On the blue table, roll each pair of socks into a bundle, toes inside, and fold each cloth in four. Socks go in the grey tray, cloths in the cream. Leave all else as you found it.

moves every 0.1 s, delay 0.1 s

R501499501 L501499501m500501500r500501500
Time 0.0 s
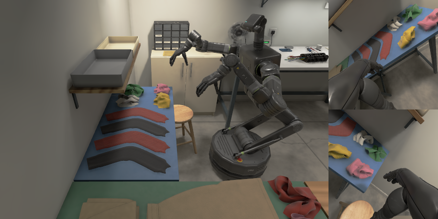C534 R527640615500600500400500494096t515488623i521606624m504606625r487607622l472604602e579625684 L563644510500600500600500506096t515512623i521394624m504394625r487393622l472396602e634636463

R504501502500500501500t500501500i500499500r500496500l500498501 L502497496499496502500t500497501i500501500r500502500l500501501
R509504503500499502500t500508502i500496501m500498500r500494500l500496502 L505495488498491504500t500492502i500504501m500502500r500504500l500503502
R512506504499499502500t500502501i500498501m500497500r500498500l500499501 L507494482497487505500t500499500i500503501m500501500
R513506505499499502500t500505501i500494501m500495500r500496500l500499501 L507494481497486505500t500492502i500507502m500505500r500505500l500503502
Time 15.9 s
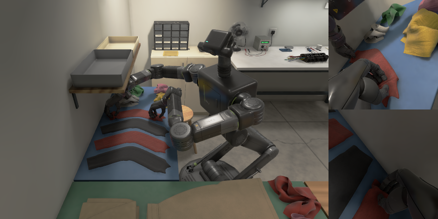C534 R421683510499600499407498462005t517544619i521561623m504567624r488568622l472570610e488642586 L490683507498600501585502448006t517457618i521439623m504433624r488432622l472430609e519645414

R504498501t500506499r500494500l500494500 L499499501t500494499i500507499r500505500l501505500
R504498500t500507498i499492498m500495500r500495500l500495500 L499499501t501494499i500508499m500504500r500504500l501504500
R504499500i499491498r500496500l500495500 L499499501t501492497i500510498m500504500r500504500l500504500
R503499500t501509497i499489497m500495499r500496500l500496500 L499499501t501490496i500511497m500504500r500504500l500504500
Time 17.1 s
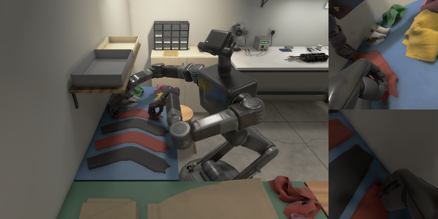C534 R424683511498600499407498462000t517547620i520561625m504556623r488556622l472557610e489641588 L487683509498600501585502448000t517454620i520441625m504445623r487445622l472444609e518644416

Ri500483494r500498500l500498500 Li500517494r500501500l500501500
Lm500504498r500501500
Rt501516492m501495498 Lt501483492m500505498r500502500l500501500
Ri498483493r500499500l500499500 Li500518493l500502500
Lt501482491
Ri498482494 Lm501504499r500501500
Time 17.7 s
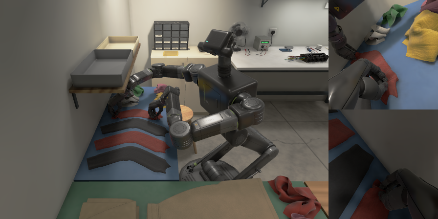C534 R424683511498600499407498462000t518548620i522560625m504554624r488553622l472555610e489641588 L487683509498600501585503448000t518453621i521441626m504447623r487448622l472446609e518644416

hold
R502499500500500501500 L501499500
R502493502499500503500t501518492i499482493m500495498r500499500l500499500 L501494501499500499500i497519493m500503498e496487503
R502487504498500506500 L501488503499500498500e494476504
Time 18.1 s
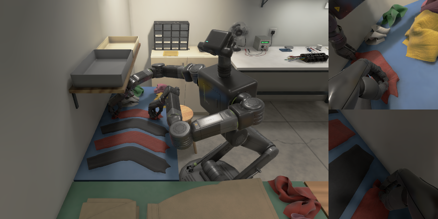C534 R424682511497600498407497462000t517547620i521560626m504554624r488553622l472555610e490641588 L487682509498600501585502448000t519453621i523441626m505448623r487449622l472447609e518644417

R502483504497500508500t501518491 L501483504499500498500t500481491r500501500l500501500e495476505
R502482504497500508500t501518491i499481493m501494498r500499500l500499500 L501483504499501498500m500503499e496477506
R502483504497500507500r500499500 L501484503499501498500t502486493e496475507
R502483503497500507500i499480492 L500483502499500498500i498517493m500503499r500501500e497477506
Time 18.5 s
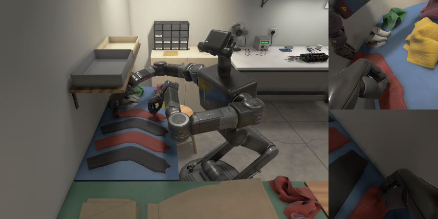C534 R424676513487599494408485463000t517548621i521560626m504554625r488552622l472553610e493639592 L487676511501600499585498447000t516449619i522444626m504449623r487450622l472448609e516635418

R502481501497500509500t501519490m500493497r500499500l501499500 L500480500499500498500t499508505i499506500m500500503r500503500l501504500e499476504
R503478498496500511500 L501478498499500499500t500505503i498505499m500497502r500499500l501499500e500472502
R504478497496500511500 L502478497499500499500t501492497i498512495m500501500e501469501
R503478497496500510500 L501478497499500498500t503477488i498520491m500507497e502469502
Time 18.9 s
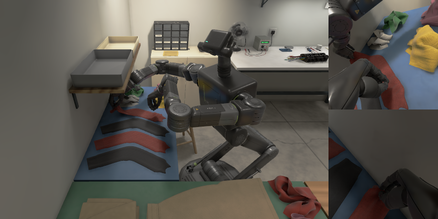C534 R424669513475596490411473464000t517548621i520560626m504554625r488551622l473553610e496637596 L487669511504600498585496447000t516453623i522444627m504449625r487451622l473450609e515623419

R502481498496500509500 L500480497499500498500t502479490i498517492m500507497e503473502
R502489498 L501489498t502490496i499512496m500504499
Lt502499499i503507498m501500500
Lt501504501i504505499m501499501
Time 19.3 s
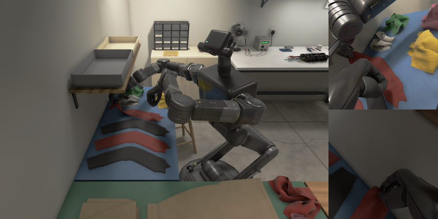C534 R425662512464592485415461465000t517548621i520560626m504554625r488551622l473552610e498637598 L487662510506600496585493448000t514451622i517444626m503450624r487449622l473447609e516613419

L501499499
Lm500499500
R502498500 Lt499501500i500503499
hold
L501500500t499502500
L500503499500499501500t499505501i500500499m500498501r500498500l499498500
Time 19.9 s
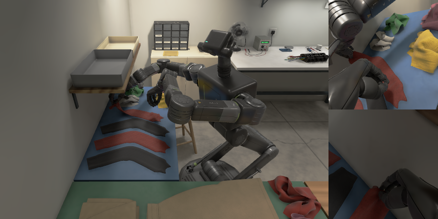C534 R425662512464592485415461465000t517548621i520560626m504554625r488551622l473552610e498637598 L487662510506600496585493447000t515454622i522446626m504449625r487449622l473447609e516613419

L499506498501498501500t499509501i500495501m500495501r500495500l499495500
L498507498501498501500t499513501i500490501m500493500r500493499l500493500
L498507498501498501500t500508501i499495500r500494500
L498507498501497502500t500508501i499494499m500492500r500492500l500492500
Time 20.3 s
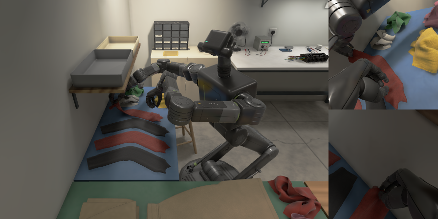C534 R425662512464592485415461465000t517548621i520560626m504554625r488551622l473552610e498637598 L486665509505600497586494450008t514465623i522440627m504444625r487444621l472441609e516614419

L499508498t501503501i499498499m500495501r500495501l500495500
L499508498500498501500t501506500i500494499m500493500r500493500l500493500
L498507498500498501500t500503500i500497500m500496500r500496500l500497500
L498507499501498502500t500506500i500494500m500494500r500494500l500494500
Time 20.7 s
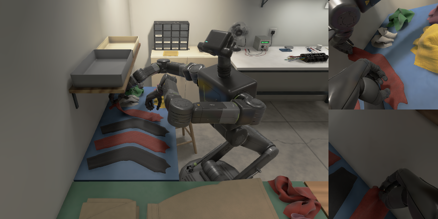C534 R425662512464592485415461465000t517548621i520560626m504554625r488551622l473552610e498637598 L485669509503600498588496453020t515471624i521435626m504436625r487436622l472434609e516617418

L499508499501498502500t500503501i500498500l500496500
L499508498501497501500t500506500i500495499m500494500r500494500l500494500
L498507498500497501500t500503500i500498500m500497500r500497500l500497500
L498507498500498502500t500506500i500494500m500494500r500494500l500494500
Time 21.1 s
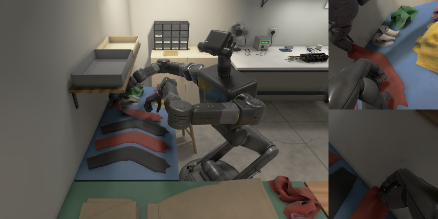C534 R425662512464592485415461465000t517548621i520560626m504554625r488551622l473552610e498637598 L484672508502600499589498455029t515475624i521432625m504431625r487431622l472429609e516619418

L499507498501498502500t500503500i500497500m500497500r500497500l500497500e499510500
L499507498501498501500t500506500i500494500m500494500r500494500l500494500
L498507498501498501500t500503500i500497500m500498500r500498500l500498500
L498507498500498501500t501507500i500493500m500494500r500494500l500494500e500511501
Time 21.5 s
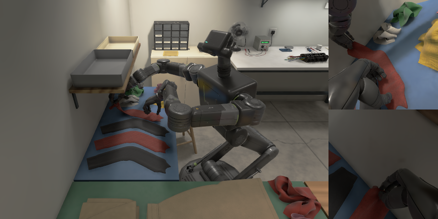C534 R425662512464592485415461465000t517548621i520560626m504554625r488551622l473552610e498637598 L482676508499600500591501459041t514481624i521425625m504425625r487424622l472422609e515622418

L499507498500498501500i500495500l500495500e500515501
L500507499e500515501
L500507499e500513501
L501505500
